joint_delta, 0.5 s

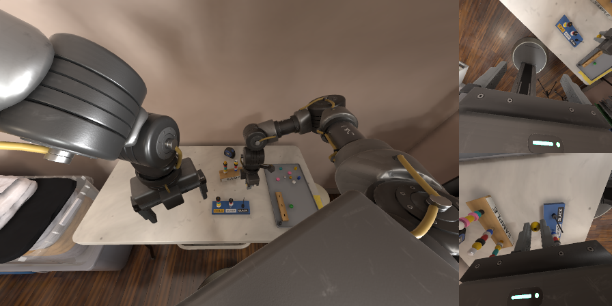R joints 78 45 -106 112 -70 -17 83, 426 -304 134, 0 0 -100, -95 31 0, 19. L joints 144 -6 -114 126 -35 27 -136, 317 -10 430, 0 0 -100, 0 -100 0, 110. Torso joints 824. Base. Camera 120 -38 780, 60 -32 -73, -47 -88 0

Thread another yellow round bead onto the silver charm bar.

R528353465530491498678481 L501498501499500501501500 B500500500
